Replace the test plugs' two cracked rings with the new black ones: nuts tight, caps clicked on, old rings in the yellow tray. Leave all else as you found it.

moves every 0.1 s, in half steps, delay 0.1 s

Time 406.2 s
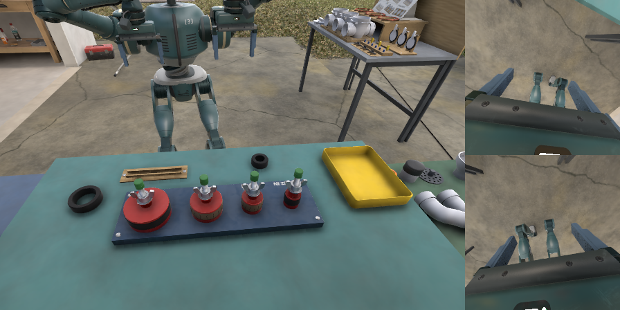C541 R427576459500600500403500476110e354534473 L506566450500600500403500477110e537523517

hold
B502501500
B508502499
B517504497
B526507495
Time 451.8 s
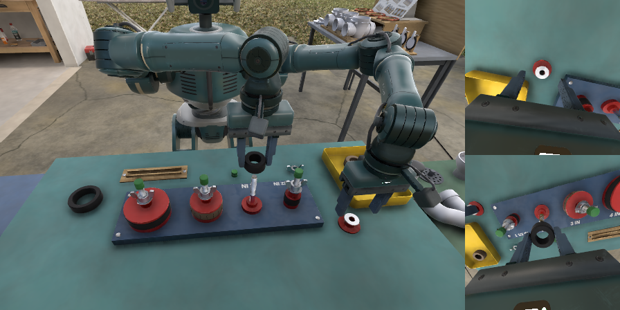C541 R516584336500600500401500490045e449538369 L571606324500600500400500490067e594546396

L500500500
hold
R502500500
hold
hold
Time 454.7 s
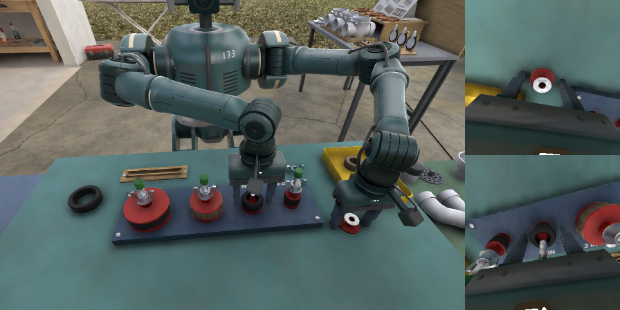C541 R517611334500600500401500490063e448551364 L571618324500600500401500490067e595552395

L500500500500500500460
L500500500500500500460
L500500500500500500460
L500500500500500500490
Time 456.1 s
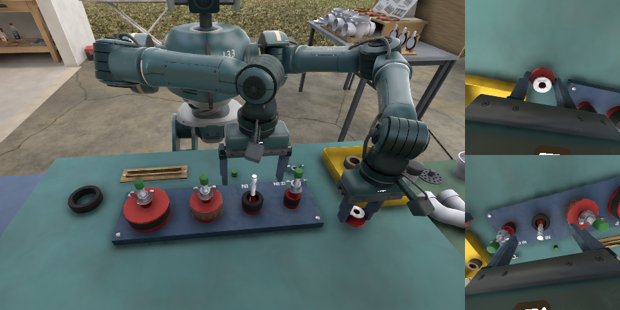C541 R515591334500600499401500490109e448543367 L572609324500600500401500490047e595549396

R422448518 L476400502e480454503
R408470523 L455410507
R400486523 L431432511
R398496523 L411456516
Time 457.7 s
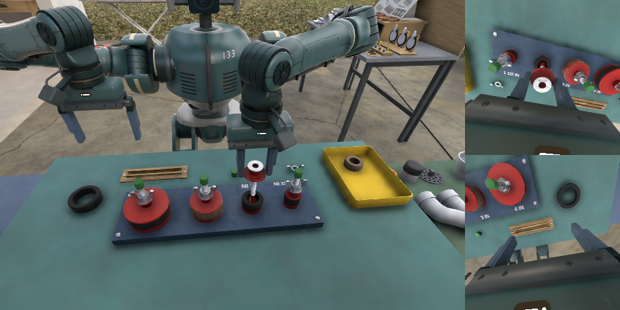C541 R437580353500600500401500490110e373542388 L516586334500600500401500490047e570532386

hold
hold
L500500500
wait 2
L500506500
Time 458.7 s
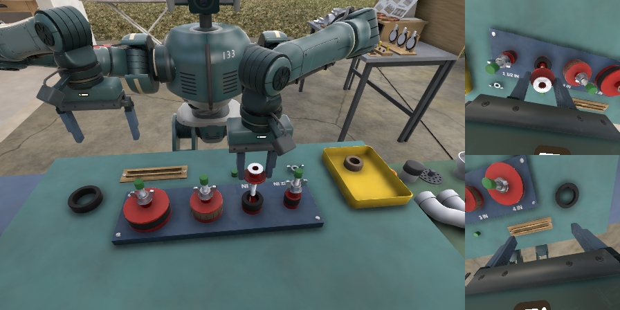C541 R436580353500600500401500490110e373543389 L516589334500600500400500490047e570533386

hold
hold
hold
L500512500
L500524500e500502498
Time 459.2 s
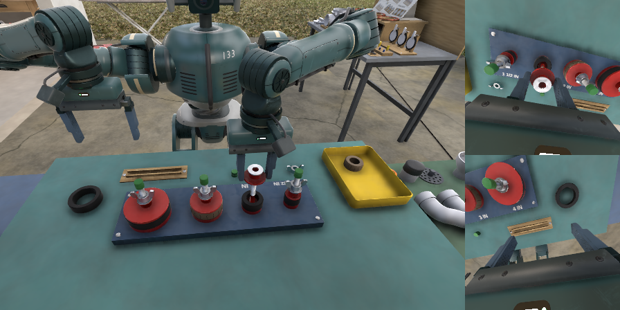C541 R436580353500600500401500490110e373543389 L516589334500600500401500490047e570533386

L500524500
L500520500
L500526500
L500534500
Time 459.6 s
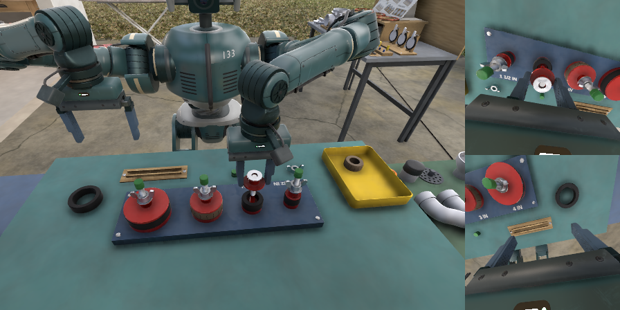C541 R436580353500600500401500490110e373543389 L516594334500600500400500490047e571534385

L500540500
L500544500
L500534500
L500522502
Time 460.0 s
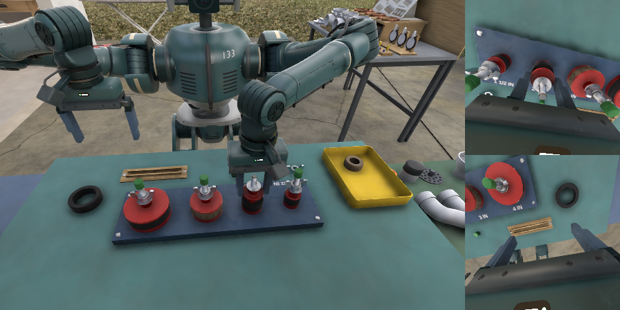C541 R436580353500600500401500490110e373543389 L516603334500600500400500490047e571538384

hold
L500502500
hold
hold
L500500500500500500516
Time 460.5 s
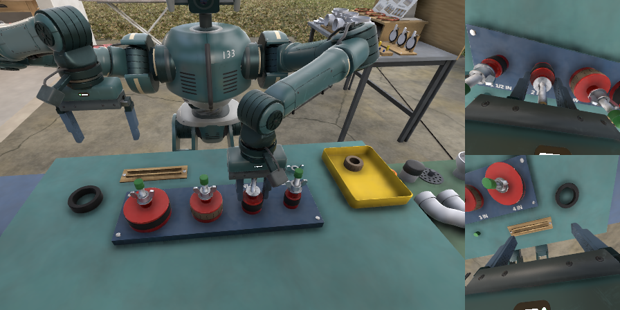C541 R436580353500600500401500490110e373543389 L516605334500600500401500490047e572539383

hold
hold
hold
L502482502500500500504
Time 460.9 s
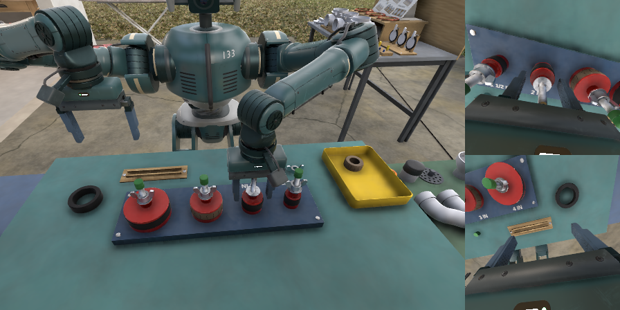C541 R436580353500600500401500490110e373543389 L516606334500600500401500490063e572539383

L506452504
L519432517e516466525
L535430537e535462539
L550444552e555472548
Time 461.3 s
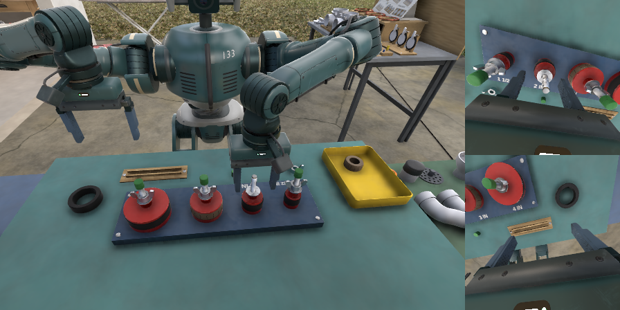C541 R436581353500600500401500490110e373543389 L518597336500600500401500490067e573535386

L560464562e566484555
L567484569e574496562
L569496573e574506564
L569506571e571514565
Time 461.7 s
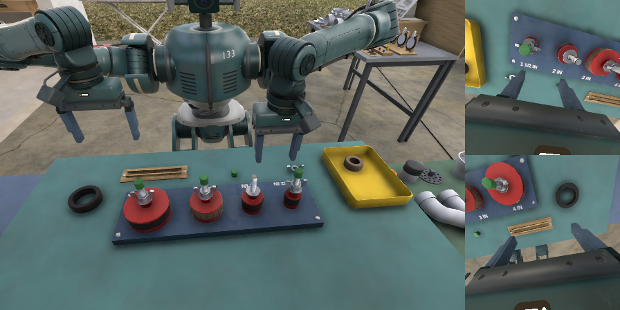C541 R436580353500600500401500490110e373543389 L530588349500600499401500490067e588531398

L567518569e567522567
L560540562e558532558
L549562550e549540546
L532570532e532538526
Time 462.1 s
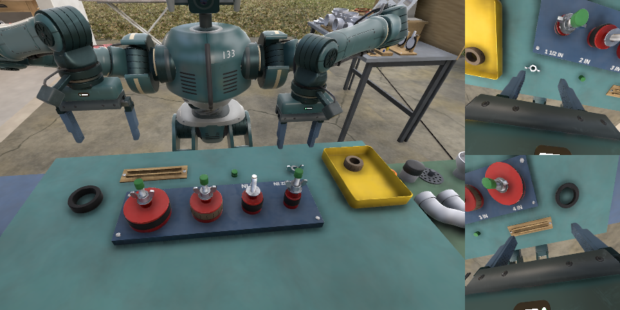C541 R436580353500600500401500490110e373543389 L545592364500600499400500490067e602536413

L513562515e516526507
L504542506
L500518502
hold
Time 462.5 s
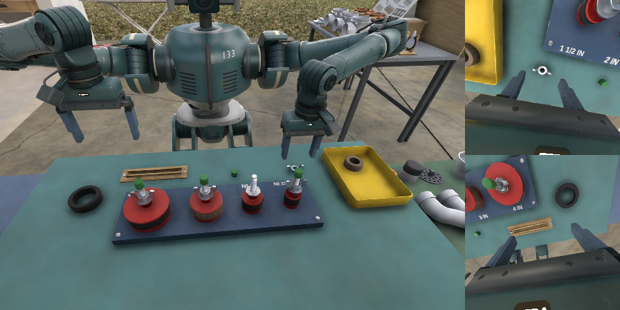C541 R436580353500600500401500490110e373543389 L549605368500600500401500490067e607542416

hold
hold
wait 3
L500528500
L500554500
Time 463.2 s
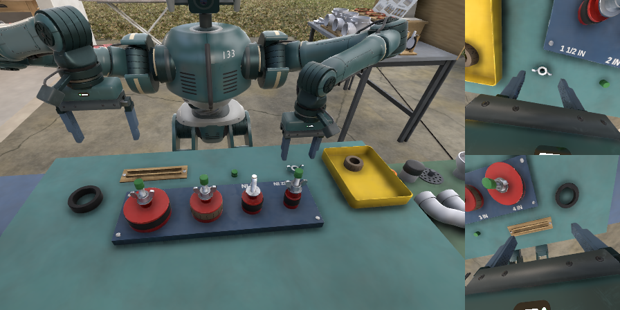C541 R436580353500600500401500490110e373543389 L549606368500600500401500490067e607542416

L500558500
L500546500
L500526500
hold
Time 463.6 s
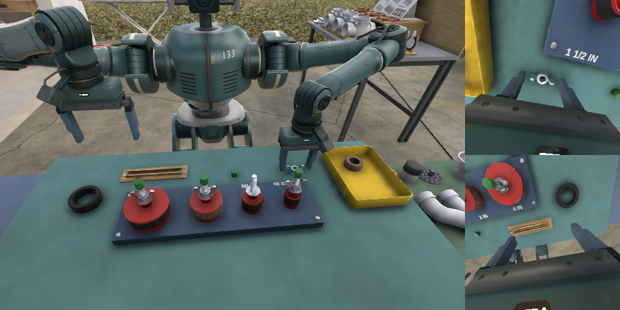C541 R436580353500600500401500490110e373543389 L549617368500600500401500490067e607547413

hold
L500500500500500500460
L500500500500500500460
L500500500500500500460
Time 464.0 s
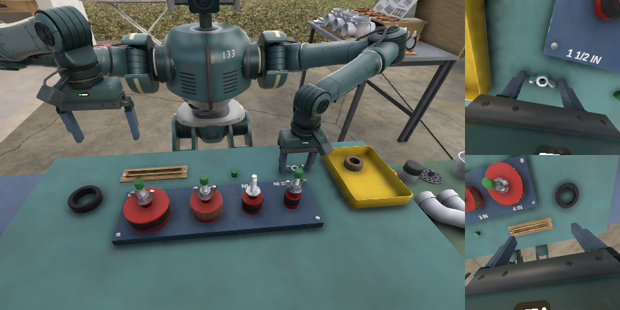C541 R436580353500600500401500490110e373543389 L549618368500600500401500490063e607547413

L500500500500500500460
L500500500500500500490
L500500500500500500490
L500494500500500500490
L500468500e499484508
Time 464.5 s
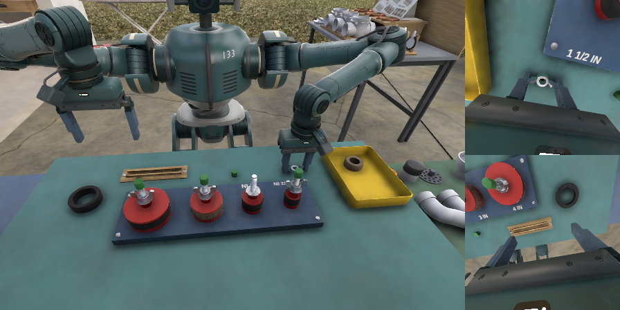C541 R436580353500600500401500490110e373543389 L549618368500600500401500490048e607547413

L500438500e499474514
L498414498e495468514
L493402491e488464505
L478404476500496500500e473458486
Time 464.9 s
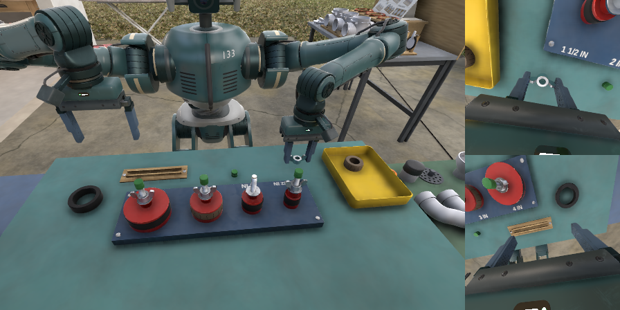C541 R436580353500600500401500490110e373543389 L549606368500600500401500490048e607542416

L463416459502492500500e458454467
L446442442502490500500e442458446
L433466431500488500500e431466435
L429486427498488500500e427478433
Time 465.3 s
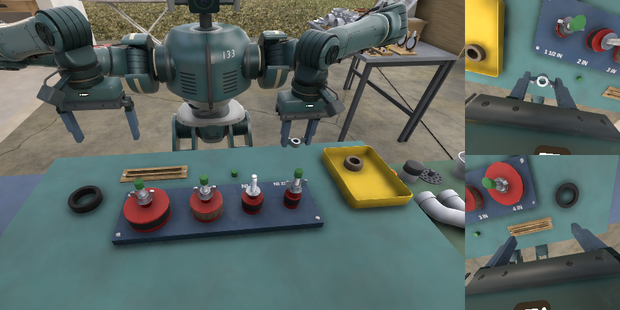C541 R436580353500600500401500490110e373543389 L541588360500600501401500485048e598533409

L427496423498488500500e423486434
L429502423498486500500e420494438
L433502427498486500500e420502444
L444502442498490502500e435506457
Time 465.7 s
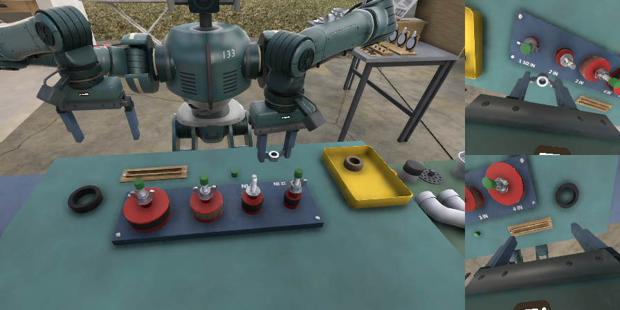C541 R436580353500600500401500490110e373543389 L525586343501600501403501475048e580529394

L459502457498492502500e452504472
L482500477
R500500500
hold
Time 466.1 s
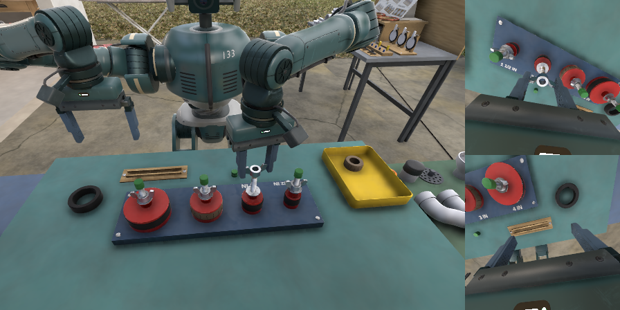C541 R436580353500600500401500490110e373543389 L516586334500600500405500469048e569530387

hold
L500500500
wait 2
L500506502
L500512502
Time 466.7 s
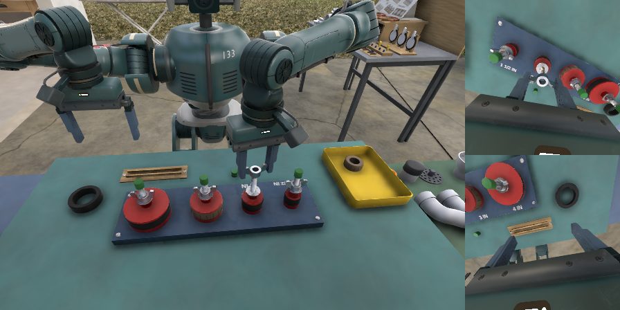C541 R436580353500600500401500490110e373543389 L516586334500600500405500469048e569530387

L500512500
L500510500
hold
hold
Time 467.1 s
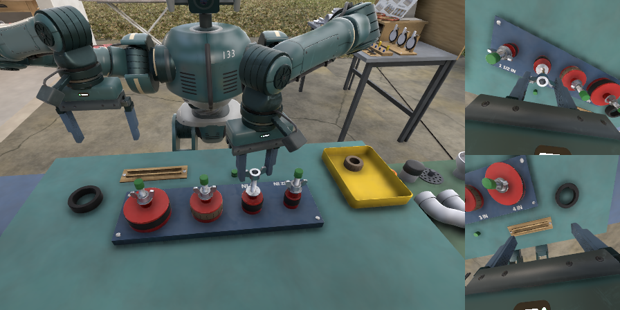C541 R436580353500600500401500490110e373543389 L516588334500600500405500470048e570531387

hold
L500514500
L500526500
L500530500
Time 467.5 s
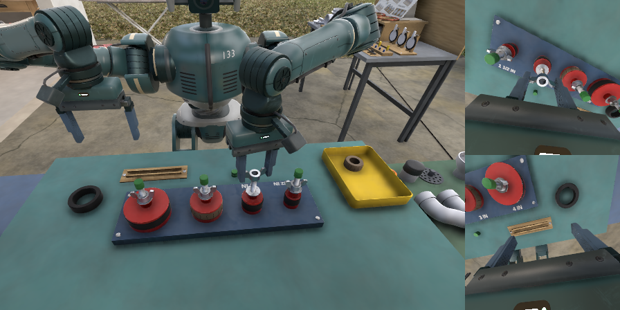C541 R436580353500600500401500490110e373543389 L516589334500600500405500470048e570532387

L500524500
L500514500
L500506500500508500500
L500506500500544500500
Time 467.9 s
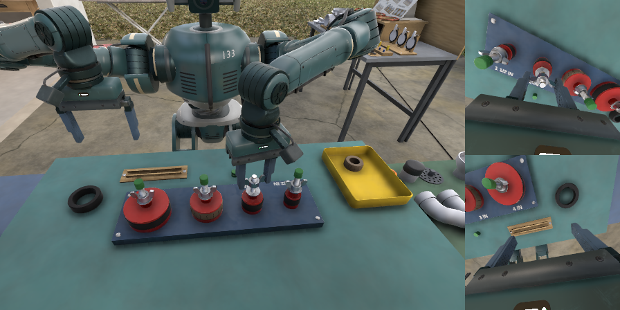C541 R436580353500600500401500490110e373543389 L516594334500600500405500469048e570534386

L500506500500576500500
L500506500500560500500
L500506500500524500510
L500506500500504500508
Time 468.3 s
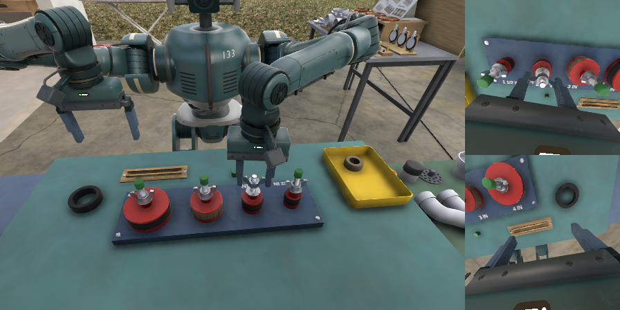C541 R436580353500600500401500490110e373543389 L516594334500600500400500507048e571536385

L500504500e498494502
L500498500500500500500
L500498504
L503498514
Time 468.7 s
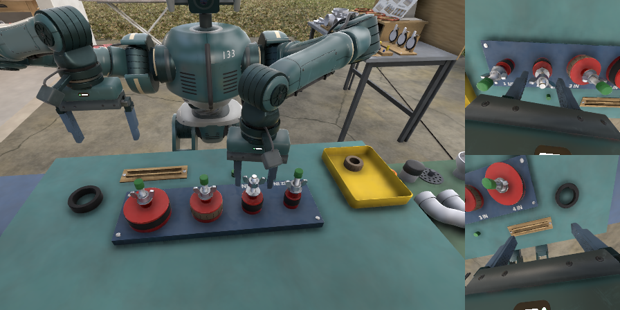C541 R436580353500600500401500490110e373543389 L516595334500600500400500509056e571535385

L504494526
L504492532
L502494532
L503498520
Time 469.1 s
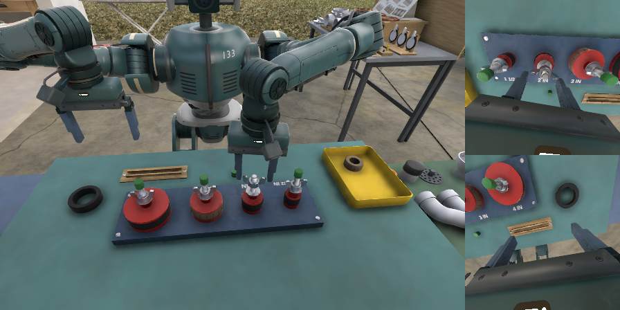C541 R436580353500600500401500490110e373543389 L517594339500600500400500509056e574534387

hold
hold
L500500500500500500460
L500500500500500500460
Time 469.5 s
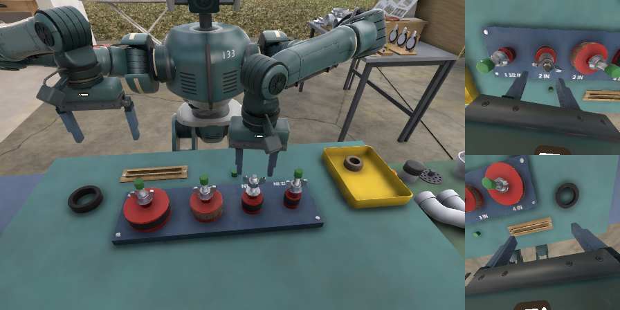C541 R436580353500600500401500490110e373543389 L517593341500600500400500509056e576534388

L500500500500500500460
L500500500500500500460
hold
hold
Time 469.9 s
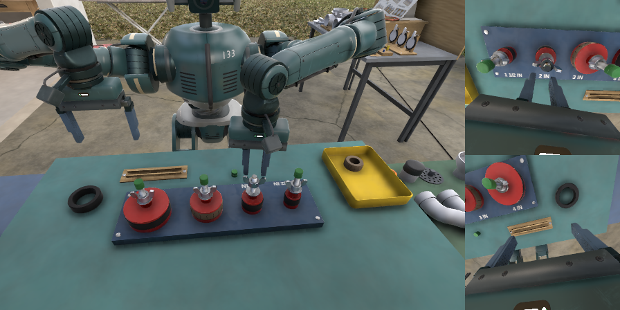C541 R436580353500600500401500490110e373543389 L517594341500600500400500509023e576534388

hold
hold
hold
hold
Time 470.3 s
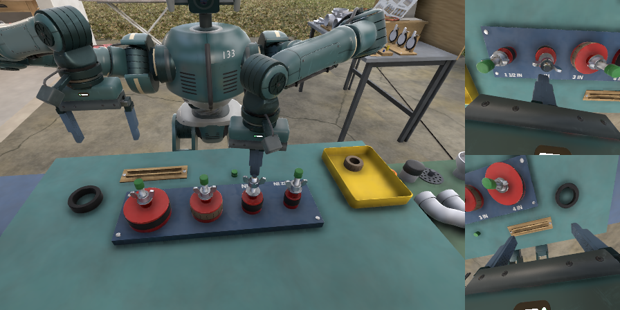C541 R436580353500600500401500490110e373543389 L517594341500600500400500509000e576534388

L523500482500496500500
L543502463500490500500
L532504448502488500500
L502502440500488500500
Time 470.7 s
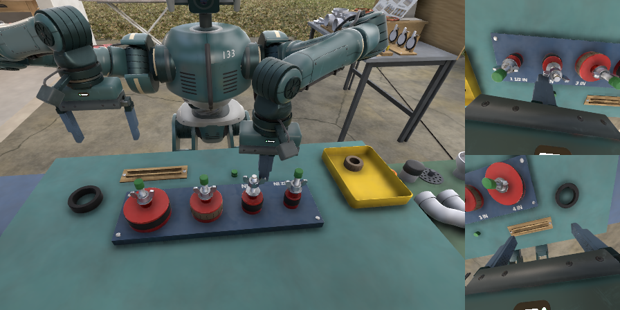C541 R437580353500600500401500490110e373543389 L523594336500600500400500504000e577535388

L470502446498488498500
L448502466500490500500e440500474
L440502500500490500500
L444500528498488500500
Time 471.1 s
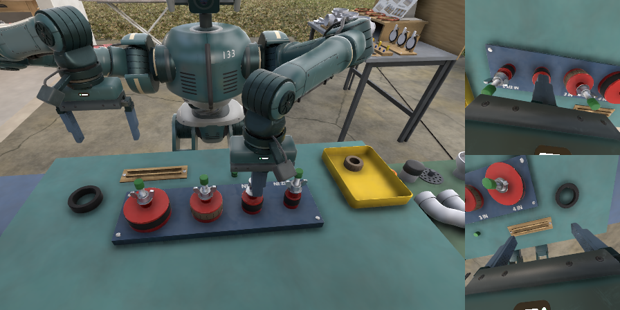C541 R436580353500600500401500490110e373543389 L515594327500600501400500496000e567537383

L466500552498488500500
L493500564500490502500
L526500556502490502500
L552500536500488500500
